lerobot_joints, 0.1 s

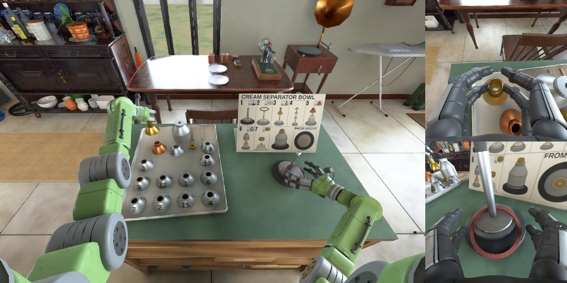R joints 48 -6 40 58 99 -97 39, 562 -384 52, 80 49 -34, 49 -87 -7, 116, tips 18 -66 147, 18 65 146, -18 65 146, -18 -65 146. L joints 14 48 28 18 33 -61 83, 847 333 144, 71 -5 -71, -7 -100 0, 12, tips 18 15 145, 18 -13 145, -18 -18 146, -18 17 146. Torso joints 742. Base. Camera 116 -1 710, 70 0 -72, 0 -100 0
{"right_j1.pos": 48.0, "right_j2.pos": -5.6, "right_j3.pos": 40.0, "right_j4.pos": 58.0, "right_j5.pos": 98.9, "right_j6.pos": -96.7, "right_j7.pos": 39.4, "right_grip.pos": 92, "right_thumb_x.pos": 18.4, "right_thumb_y.pos": -66.3, "right_thumb_z.pos": 146.7, "right_index_x.pos": 18.4, "right_index_y.pos": 65.4, "right_index_z.pos": 146.5, "right_middle_x.pos": -18.4, "right_middle_y.pos": 65.4, "right_middle_z.pos": 146.5, "right_ring_x.pos": -18.4, "right_ring_y.pos": -65.4, "right_ring_z.pos": 146.5, "left_j1.pos": 14.2, "left_j2.pos": 48.3, "left_j3.pos": 28.5, "left_j4.pos": 18.2, "left_j5.pos": 33.1, "left_j6.pos": -61.3, "left_j7.pos": 83.0, "left_grip.pos": 10, "left_thumb_x.pos": 18.4, "left_thumb_y.pos": 15.5, "left_thumb_z.pos": 144.9, "left_index_x.pos": 18.4, "left_index_y.pos": -12.7, "left_index_z.pos": 144.6, "left_middle_x.pos": -18.4, "left_middle_y.pos": -18.2, "left_middle_z.pos": 145.9, "left_ring_x.pos": -18.4, "left_ring_y.pos": 17.3, "left_ring_z.pos": 146.1, "t1.pos": 742.1, "forward.pos": 0.0, "left.pos": 0.0, "turn_left.pos": 0.0}

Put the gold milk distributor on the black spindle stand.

{"right_j1.pos": 48.1, "right_j2.pos": -5.6, "right_j3.pos": 40.0, "right_j4.pos": 58.0, "right_j5.pos": 98.9, "right_j6.pos": -96.7, "right_j7.pos": 39.4, "right_grip.pos": 92, "right_thumb_x.pos": 18.4, "right_thumb_y.pos": -66.3, "right_thumb_z.pos": 146.7, "right_index_x.pos": 18.4, "right_index_y.pos": 65.7, "right_index_z.pos": 146.4, "right_middle_x.pos": -18.4, "right_middle_y.pos": 65.7, "right_middle_z.pos": 146.4, "right_ring_x.pos": -18.4, "right_ring_y.pos": -65.8, "right_ring_z.pos": 146.4, "left_j1.pos": 14.2, "left_j2.pos": 48.2, "left_j3.pos": 28.7, "left_j4.pos": 18.3, "left_j5.pos": 33.1, "left_j6.pos": -61.4, "left_j7.pos": 83.1, "left_grip.pos": 0, "left_thumb_x.pos": 18.4, "left_thumb_y.pos": 2.1, "left_thumb_z.pos": 139.1, "left_index_x.pos": 18.4, "left_index_y.pos": 5.5, "left_index_z.pos": 135.9, "left_middle_x.pos": -18.4, "left_middle_y.pos": 4.4, "left_middle_z.pos": 136.1, "left_ring_x.pos": -18.4, "left_ring_y.pos": -5.5, "left_ring_z.pos": 135.2, "t1.pos": 742.2, "forward.pos": 0.0, "left.pos": 0.0, "turn_left.pos": 0.0}
